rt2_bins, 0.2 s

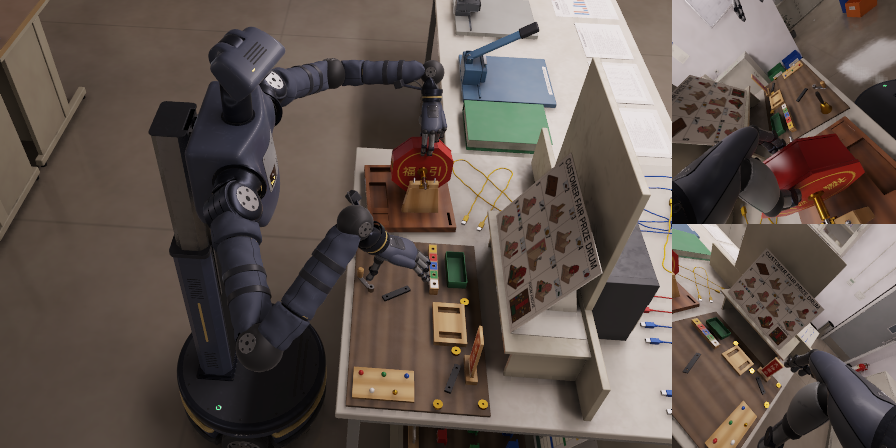R 442 -300 408, 0 0 -100, 97 26 0, 96, tips 15 -12 123, 21 106 124, 4 106 125, -13 107 122, -28 104 102. L 540 357 240, 0 1 -100, -12 99 1, 49, tips 15 -15 125, 24 -79 125, 6 -80 125, -10 -42 56, -22 -41 51. Base. Camera 354 -1231 1535, -4 69 -73, 100 7 2

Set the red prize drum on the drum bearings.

0 128 128 128 128 128 128 0 128 128 128 128 128 128 128 128 128 128 128 128 128 128 128 128 127 125 128 128 128 164 128 128 128 128 128 128 128 128 128 128 128 128 128 128 128 128 128 128
